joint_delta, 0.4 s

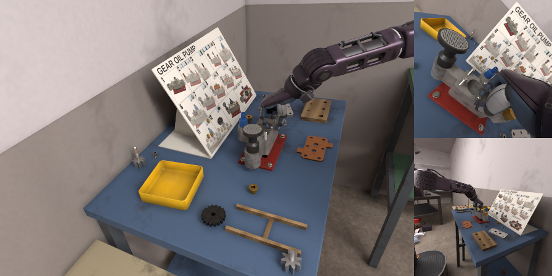R joints 82 70 -93 101 61 -49 43, 532 -316 87, 1 3 -100, 100 0 1, 6, tips 13 26 104, 13 53 105, 6 36 61, -8 34 54, -18 33 48. Torso joints 682. Base. Camera 373 333 518, 41 -71 -57, -90 -44 -10

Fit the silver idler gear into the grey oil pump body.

R521535516561528476464501t500500500i500500500m500501501r500500500l500500502 B500500500
